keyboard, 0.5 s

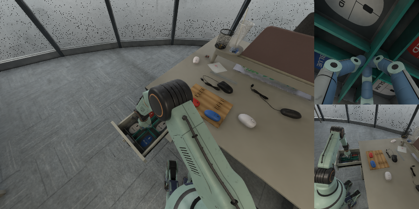R -89 796 312, 1 100 -1, 70 0 72, 0, tips 0 -10 146, 5 4 146, -5 4 145. Base. Head 9 57. Camera 845, 0 84 55, 100 0 0

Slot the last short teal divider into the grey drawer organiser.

> f2 thumb 0 -26 16 index 28 18 26 middle -29 18 26
